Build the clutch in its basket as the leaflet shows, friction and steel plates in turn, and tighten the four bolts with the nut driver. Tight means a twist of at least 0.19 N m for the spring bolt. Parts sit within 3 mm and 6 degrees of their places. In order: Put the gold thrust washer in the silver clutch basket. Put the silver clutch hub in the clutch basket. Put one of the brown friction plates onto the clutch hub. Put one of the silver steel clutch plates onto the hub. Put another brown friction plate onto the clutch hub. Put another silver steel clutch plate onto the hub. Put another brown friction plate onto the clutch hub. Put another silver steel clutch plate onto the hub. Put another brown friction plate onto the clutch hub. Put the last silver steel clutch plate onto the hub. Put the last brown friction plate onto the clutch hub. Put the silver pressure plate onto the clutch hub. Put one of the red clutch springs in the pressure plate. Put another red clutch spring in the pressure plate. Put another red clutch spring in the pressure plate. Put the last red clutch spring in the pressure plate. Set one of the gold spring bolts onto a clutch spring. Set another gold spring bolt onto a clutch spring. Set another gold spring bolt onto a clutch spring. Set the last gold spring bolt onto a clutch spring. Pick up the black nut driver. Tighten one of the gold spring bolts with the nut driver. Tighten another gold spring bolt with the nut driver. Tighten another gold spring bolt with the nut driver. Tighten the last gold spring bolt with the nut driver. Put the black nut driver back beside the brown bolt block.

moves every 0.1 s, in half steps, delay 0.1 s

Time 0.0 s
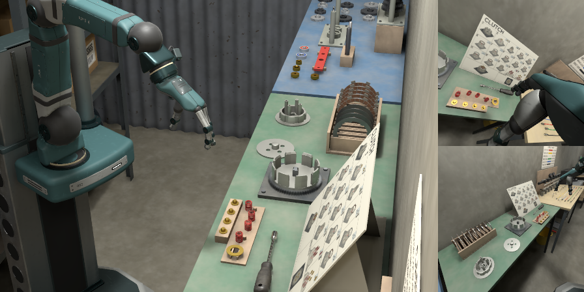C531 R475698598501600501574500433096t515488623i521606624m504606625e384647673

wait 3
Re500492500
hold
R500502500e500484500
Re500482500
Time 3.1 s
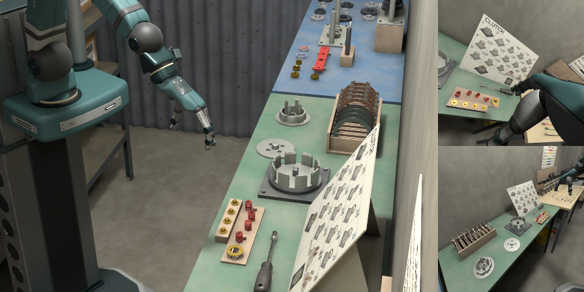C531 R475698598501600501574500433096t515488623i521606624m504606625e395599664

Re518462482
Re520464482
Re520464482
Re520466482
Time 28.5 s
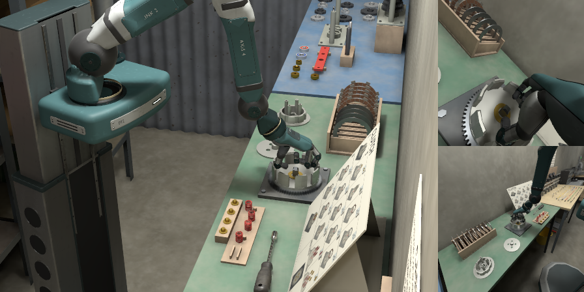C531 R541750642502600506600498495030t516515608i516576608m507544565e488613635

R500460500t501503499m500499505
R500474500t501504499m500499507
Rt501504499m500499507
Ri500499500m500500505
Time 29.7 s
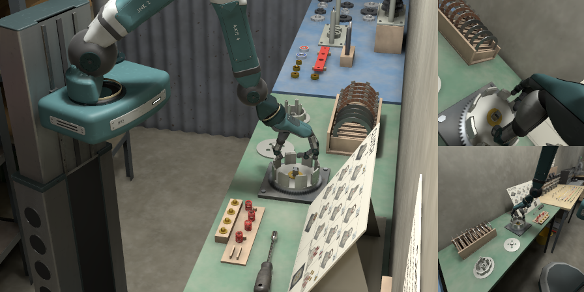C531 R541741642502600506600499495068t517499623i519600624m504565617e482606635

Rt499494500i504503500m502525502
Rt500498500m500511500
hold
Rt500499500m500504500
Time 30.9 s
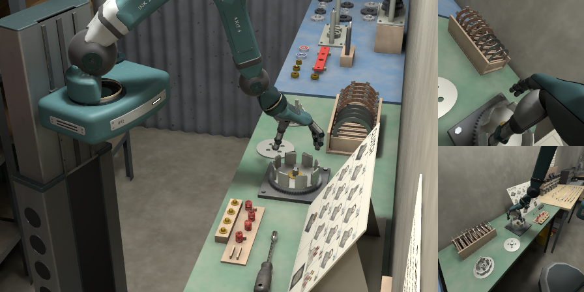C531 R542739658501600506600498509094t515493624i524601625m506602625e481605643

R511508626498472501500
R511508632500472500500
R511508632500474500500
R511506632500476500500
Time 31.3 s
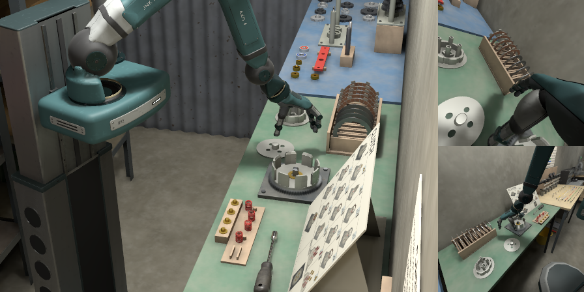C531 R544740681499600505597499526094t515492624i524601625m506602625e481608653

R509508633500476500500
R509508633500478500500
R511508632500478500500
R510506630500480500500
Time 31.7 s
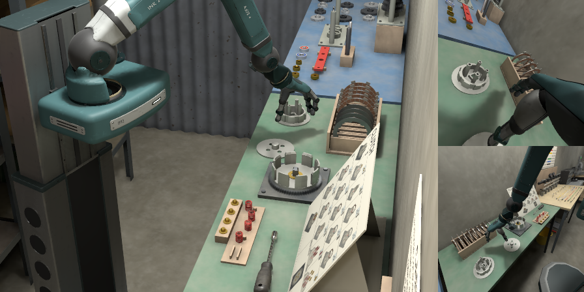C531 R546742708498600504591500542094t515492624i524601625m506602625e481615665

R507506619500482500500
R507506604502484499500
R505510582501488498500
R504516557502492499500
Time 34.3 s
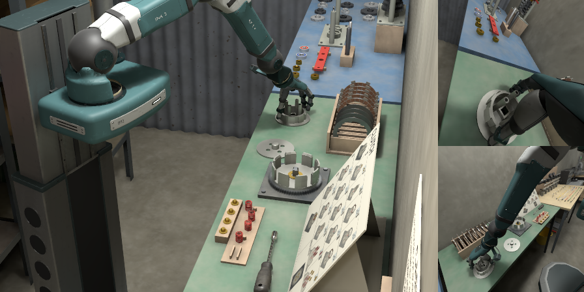C531 R548756737498600504583500556091t516493624i524600626m506601625e483636682

Rt500504500i500496500m500495500
Rt500505500i500495500m500495500
Rt499500500i500499500m500495500
Rt500503500i500499500m500499500
Rt500510501i500496501m500497500
Rt500518501i499493501m500494500
Rt500518501i499492501m500493500
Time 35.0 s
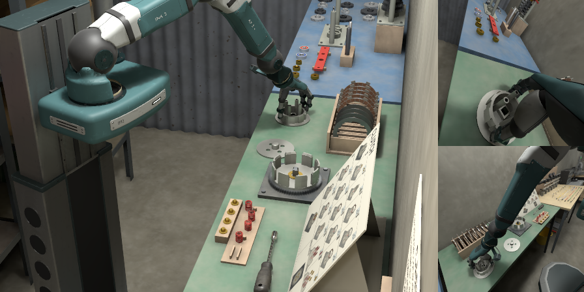C531 R548756737498600504583500556080t515499624i524594626m506594625e483636682

R500500500495492497500i499491501m500492500
R499502502487478491500
R497502505484468486500
R495502504480464483500
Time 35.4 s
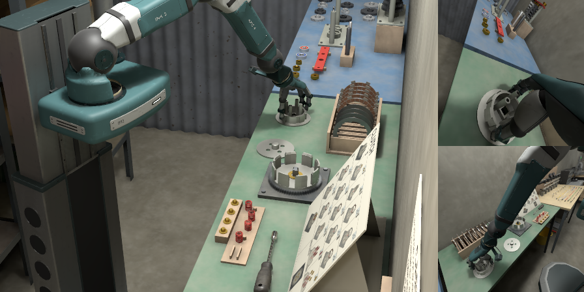C531 R548756737502600498577500564078t515500625i524594626m506594626e482636682

R496502501485472485500
R498502501492486494500
R500502500501502502500
R501502498509518510500
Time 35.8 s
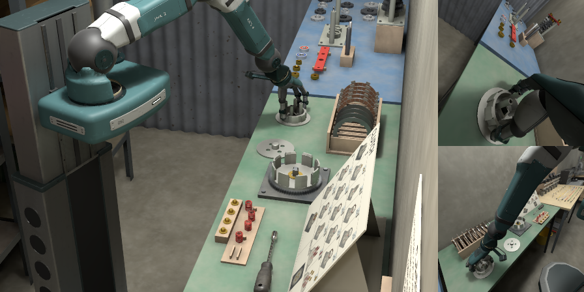C531 R548756737510599491566500575078t516500625i524594626m506594626e482636683

R503500497511522509500
R503498497508514506500
R501486498
R499470498t502517500
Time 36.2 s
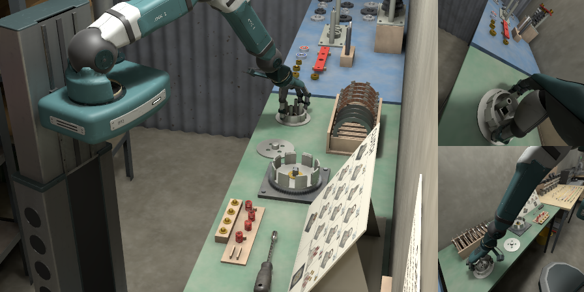C531 R548756737504600496574500567078t514500625i524594626m506594626e482636683

R499458490
R498456471500504500500
R495462447500506500500
R493472425500510500500
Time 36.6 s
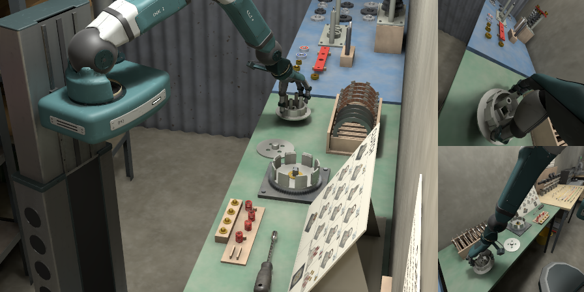C531 R547748733504600496575500566078t516500624i524594626m506594626e481630680

R493476402500514500500
R491474382499518502500
R489472368499520502500
R487472362500522500500
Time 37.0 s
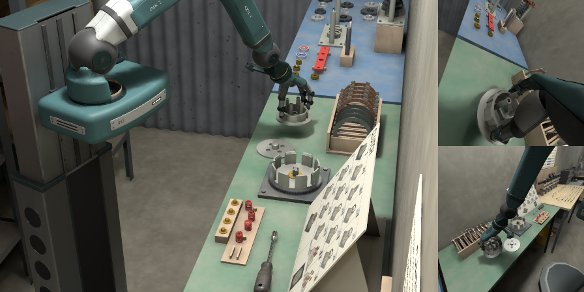C531 R546743712503600495582500557078t516500624i524594626m506594626e480619671

R487472362500522500500
R489472362498524501500
R489472362498524501500
R489472360498526501500
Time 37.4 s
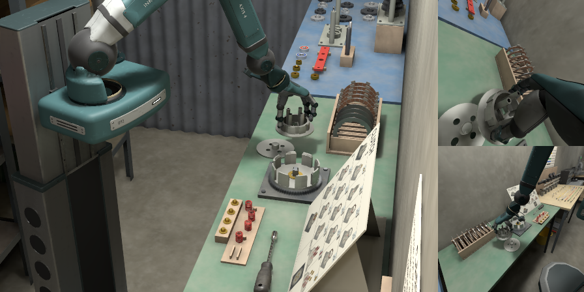C531 R544738684503600495590499543078t516500624i524594626m506594626e479608658

R489472362499528502500
R491474365499528502500
R492478379498526501500
R494482398498522501500
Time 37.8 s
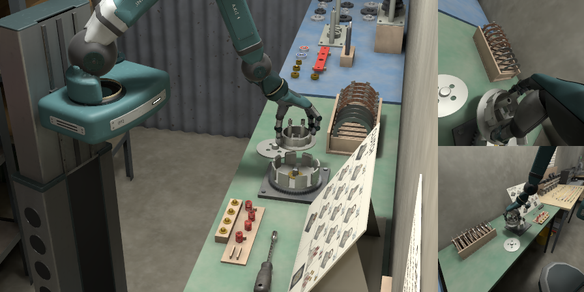C531 R542732658501600495597500525078t516500624i524594626m506594626e476601644

R494494421498516501500
R497516445498510501500
R499532467500506500500
R500540485
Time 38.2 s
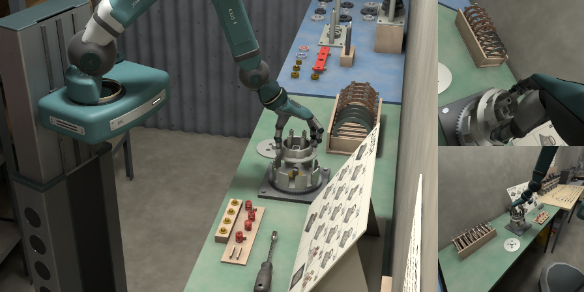C531 R541733644501600494599500515078t516500624i524594626m506594626e476599637

R500530494
hold
R499502498
R500498500500500500500
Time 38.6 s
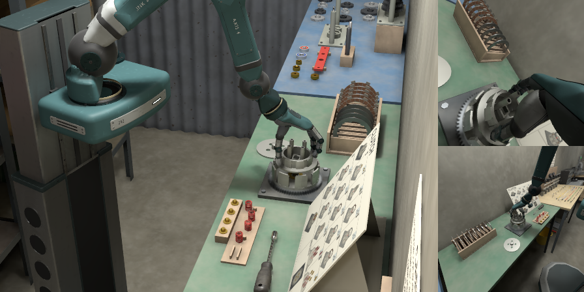C531 R541738643501600494599500514078t516500624i524594626m506594626e480604636

hold
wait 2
R498504499499500498500
R496510499
R498512501
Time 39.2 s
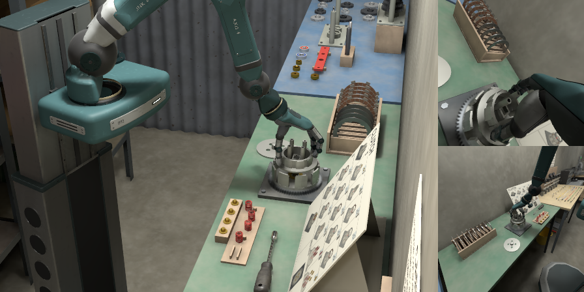C531 R541739643501600494599500514078t516500624i524594626m506594626e480604636

R500512500
R500516500
R498520501
R498522501
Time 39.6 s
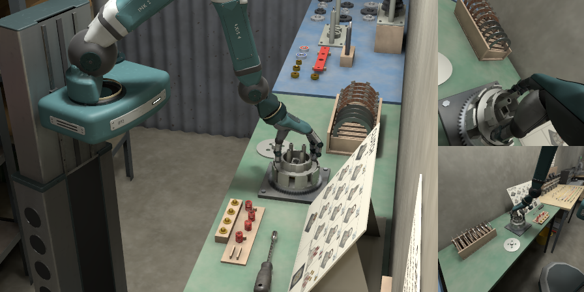C531 R540743643501600494599499514078t516500624i524594626m506594626e483607636

R498520501
R500512500
hold
hold
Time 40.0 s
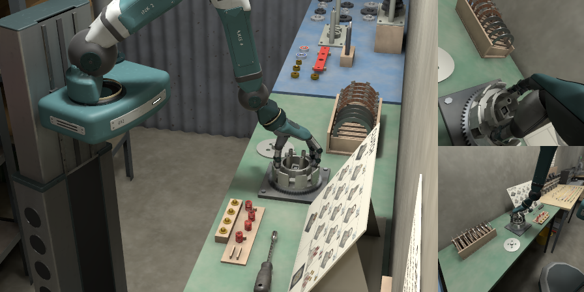C531 R540746643501600494599499514078t516500624i524594626m506594626e485610637

hold
Rt500508501i499496500m500496500
R500500500t500501500i500499500m500499500
Rt500498500i500502500m500502500
Rt500496500i500504500m500504500
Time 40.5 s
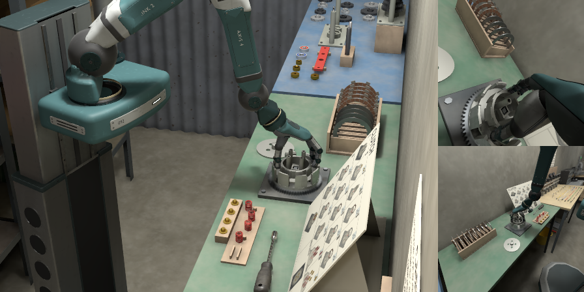C531 R541746643501600494599499514080t516500624i524594626m506594626e485610637

hold
hold
Rm500504500
Rt500494499i500503500m500505500
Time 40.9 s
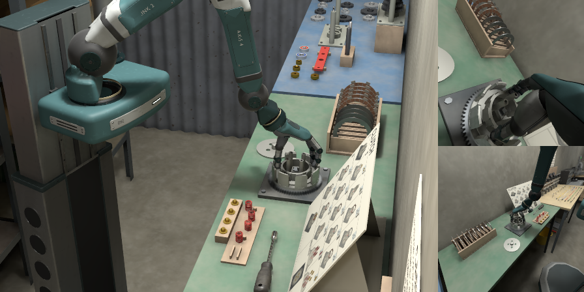C531 R540746643501600494599499514081t516500625i524596626m506595626e485610637

hold
R500500500t500493499i500503500m500506500
R500494500t500492498i500504499m500506499
R500482500t500491498m500507499
R500468500t500490498
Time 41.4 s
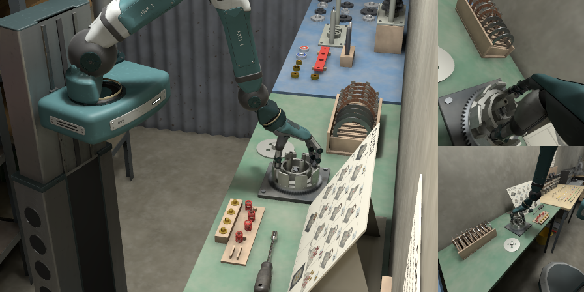C531 R540745643501600494599499514083t516499625i524597626m506597626e484608636

R500456500
R500456500t500497500i500498500m500498500
R500462500t500503501m500496500
R500476500t500505501
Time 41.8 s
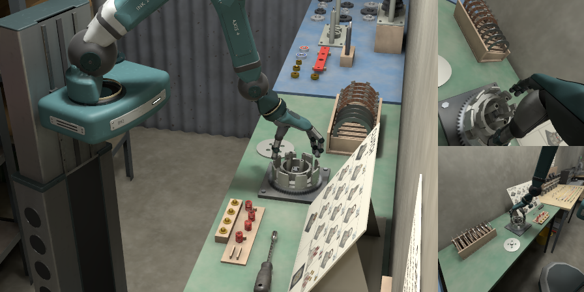C531 R540738643502600494599499514095t516490623i524600626m506602625e480603636

hold
Ri500501500
hold
hold
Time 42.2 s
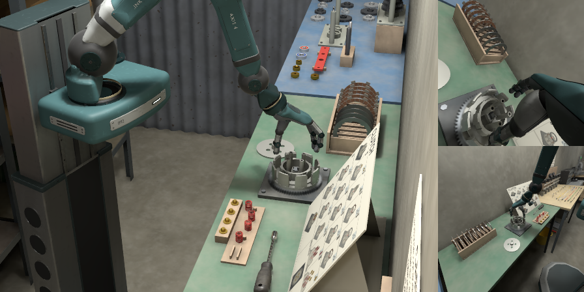C531 R540735643501600494599499514088t516495624i524599626m506599625e478601636

Rm500499500
Rt500498500i498502500m500486498
Rt500495500i495505499m499459483
Rt500494499i493506498m499452464
Rt500495499i494504498m501464455
Rm501485468
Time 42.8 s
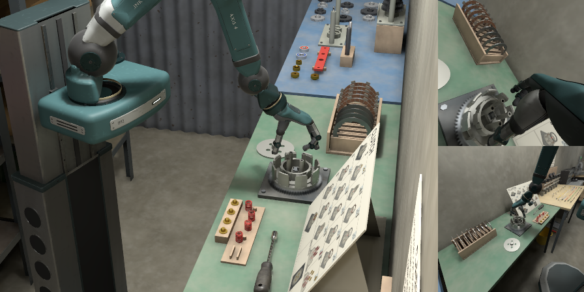C531 R540735643501600494599499514075t516491624i519603625m505559608e478601636

hold
Rm500499495
hold
hold
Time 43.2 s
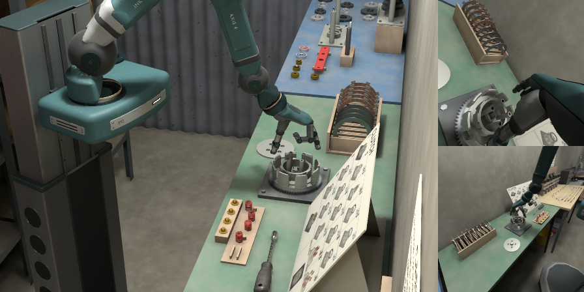C531 R540735643501600494599499514071t515488623i516605623m506544575e478601636

R505496511498494499500t500509501i500484502m500500499
R511494524495486497500t500511501i500481502
R520490540491478496500t500515501i500484501
R526486553488472495500t499512500i499488500
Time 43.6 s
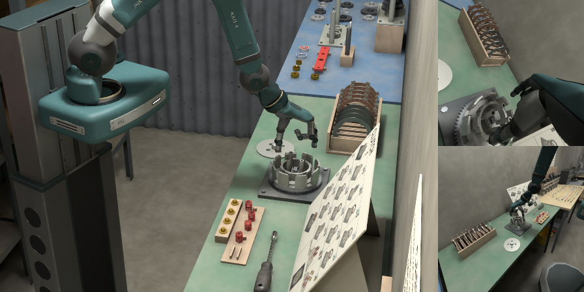C531 R542734646503600491598499520054t516497624i516589625m506544574e478601637

R534482569485466492500t499512500i499488500
R540480582483460490500t500513500i500488500
R542480590482458488500t500512500i500488500
R543480594482456488500t500510500i500487500
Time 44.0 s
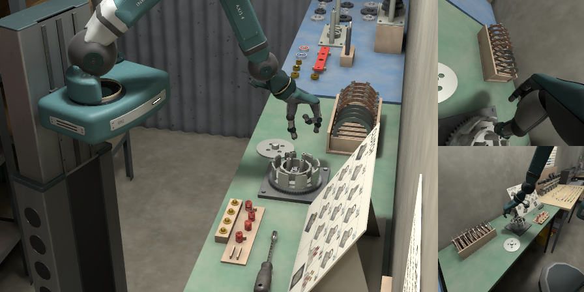C531 R550730660512598482589497545032t515513625i515575626m506544574e477602644

R542478596480456487500t500509500i500488500
R542478596482458487500t500509500i500494500
R543478598481460485500t500510500i500495500
R544478596481460485500t500505500
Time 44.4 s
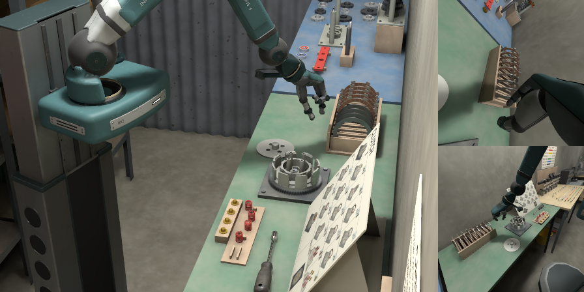C531 R561725682530592474568498573013t515525625i515563626m506544574e478605654

R544478596481460485500t501503499i501493498m500500499
R541478592480464483500t500504500i500499500m501500500
R537480587483466484500t500504499i500497499m501500500
R535482579485470485500t500509498i501493498m500500498
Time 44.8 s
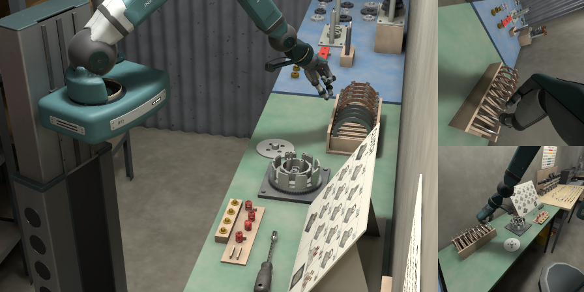C531 R569721698546584472549502587006t515530624i516559625m507544574e479609660

R531488566488476487500t500501500i500499500m499500500
R527494551490482488500t501505499i501497499m499500499
R528508533493488491500t500498501i499506501m500500502
R532522518496494495500i499505501m500500501
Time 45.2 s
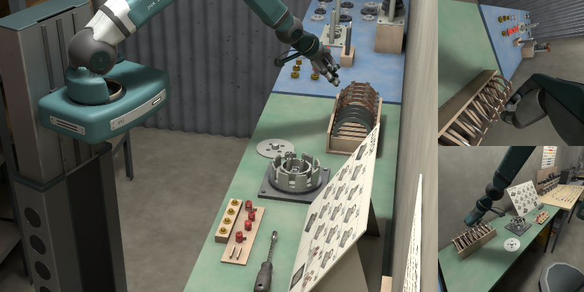C531 R577719711558577473534507594000t516535623i517555624m506544573e481616666

R535534505
R532536495499502498500
R525532493
R517522495500502500500
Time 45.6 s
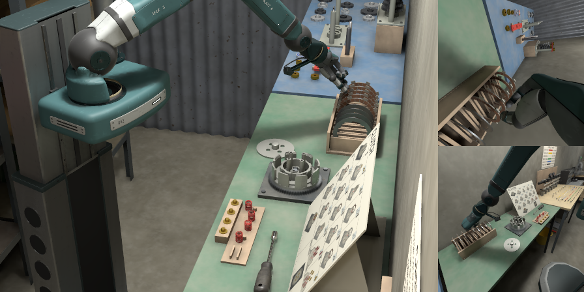C531 R583726712559576473534508594004t515533624i516560625m506544574e485623667

R508512498
R502504499
hold
hold
hold
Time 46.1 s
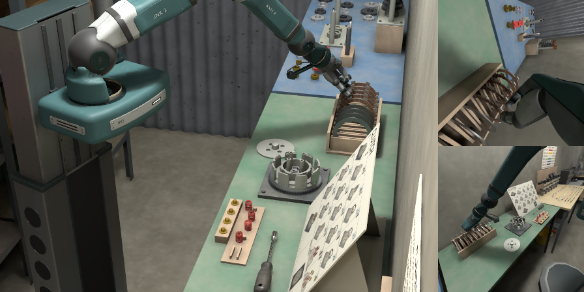C531 R585728711558576472535508594004t515533624i516560625m506544574e487626668

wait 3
R508510498
R515520494500502500500
R519524493
R515522494500502500500
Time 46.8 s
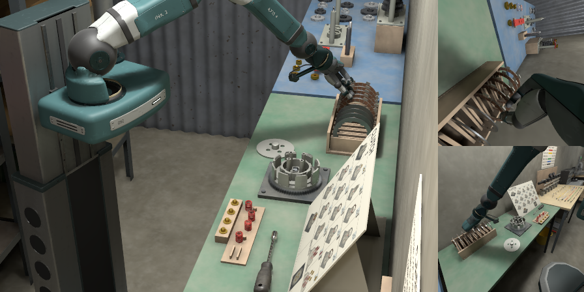C531 R587731710558576471535508593004t515533624i516560625m506544574e489630668

R510512497i500501500
hold
Ri499505501
Ri499507501
R502504501t500504500i500501501
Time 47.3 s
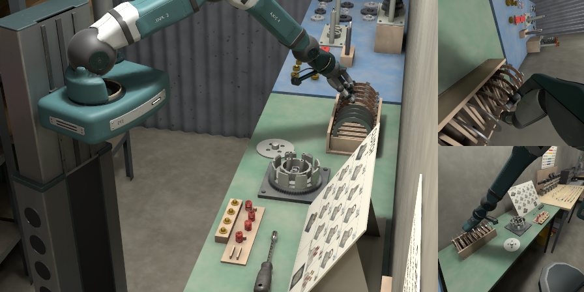C531 R588732710558576471536507593002t515533624i516556624m506544574e489631668

Ri500500501
Rt500504500
Rt500504500i500499501
Rt500504500i500499501
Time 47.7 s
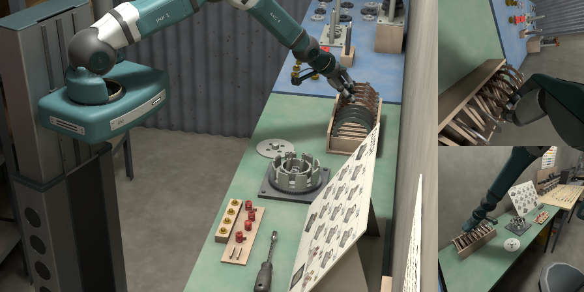C531 R588733711558576472536507593000t515536624i516554624m506544574e489632668

R501500496t500504500i500498501
Rt500501499i500499499
Rt500504498i501495497m500500499
Rt501508497i502491496m500500497
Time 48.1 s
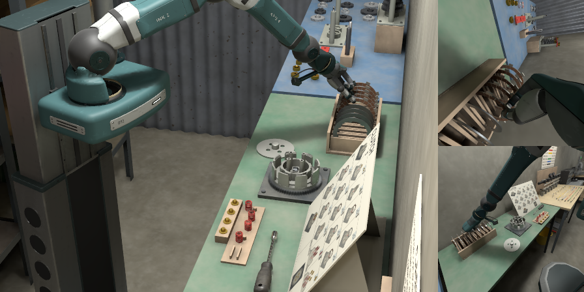C531 R588733710558576471536508593000t515538624i516554626m506544574e489632668

Rt501510497
Rt501509497m500500497
Rm500500497
R500498500m500500497
R500494500i501491497m500500497
R500488500
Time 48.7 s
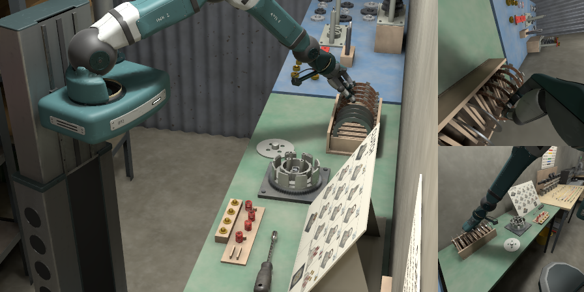C531 R588733710558576471536508593000t516540624i517553625m506544569e489632668

R500476500m500500497
R500460500
R496442499m500500497
R492430500
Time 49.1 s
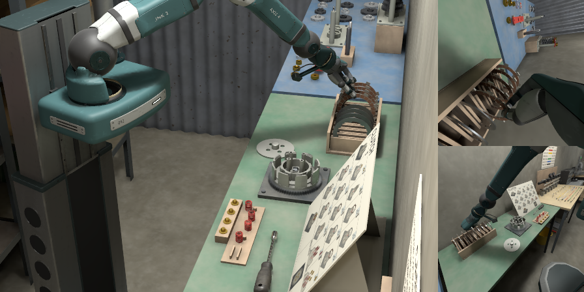C531 R588728710558576471536508593000t515539624i517553625m506544566e488629667

R474426505500498500500m500501498
R455430511500496500500
R436438516500494500500
R426450517498492501500
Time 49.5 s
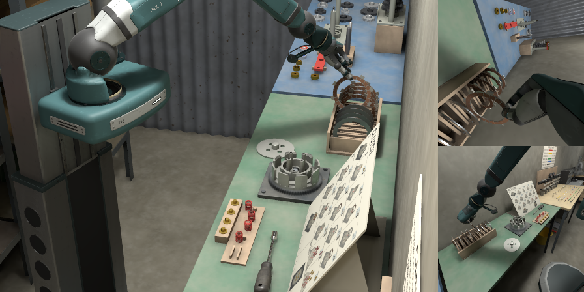C531 R583713712559576473534507594000t515540624i517553625m506545564e482617666

R426462511494488500500
R432474501489484497500
R442494479477478494500
R450514456468470488500
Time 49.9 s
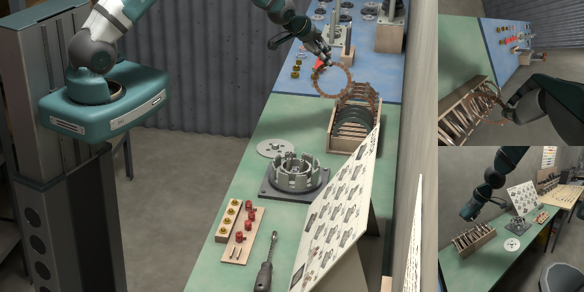C531 R568705713562574475526510596000t515540624i517553625m506545563e472604664

R448528436456462485500
R443532423449456483500
R438534414443450483500
R436536408441448484500
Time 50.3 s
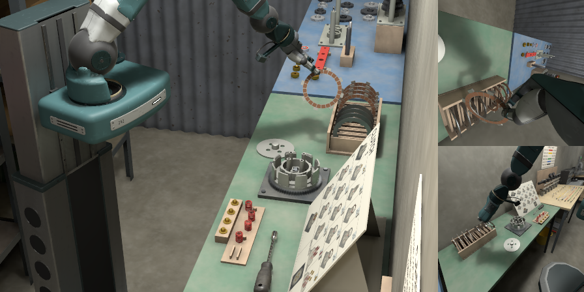C531 R556709699579556475500541591000t515540624i517553625m506545563e467597659

R436538406443448483500
R436538402444448485500
R436538400442448485500
R435538396442448487500
